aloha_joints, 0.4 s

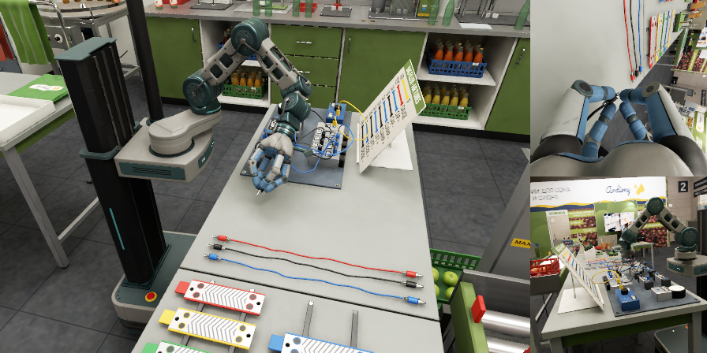R joints -57 70 37 107 62 27 109, 414 -194 931, -28 -74 -61, -82 -15 56, 17, tips 0 -21 156, 16 0 154, 0 15 154, -19 0 155. Torso joints 568. Base. Camera 572 -1043 1584, -14 80 -59, 99 17 -1
[-1.002, 1.214, 0.638, 1.870, 1.079, 0.475, 1.902, 0.11, 0.000, -0.021, 0.156, 0.016, 0.000, 0.154, 0.000, 0.015, 0.154, -0.019, 0.000, 0.155, 0.568, 0.000, 0.000, 0.000]

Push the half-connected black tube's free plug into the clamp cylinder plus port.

[-1.022, 1.232, 0.355, 1.890, 1.072, 0.725, 1.744, 0.00, 0.000, -0.014, 0.153, 0.008, 0.000, 0.151, 0.000, 0.008, 0.151, -0.007, 0.000, 0.150, 0.568, 0.000, 0.000, 0.000]
